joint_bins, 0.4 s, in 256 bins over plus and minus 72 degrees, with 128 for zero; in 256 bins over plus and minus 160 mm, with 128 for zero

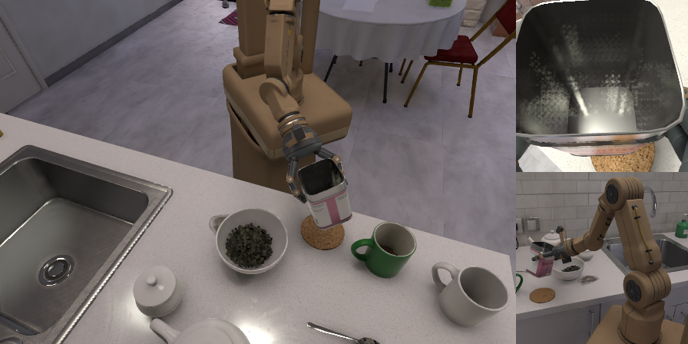R joints 32 22 127 118 44 -56, 469 -129 159, 88 1 -48, -15 -95 -29, 67, tips 0 -44 122, 10 38 123, -10 38 123. Torso joints 504. Camera 787 -390 627, -64 26 -73, 40 92 -2

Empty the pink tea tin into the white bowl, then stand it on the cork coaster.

120 141 130 147 128 82 127 128 128 128 128 128 128 128 128 128 128
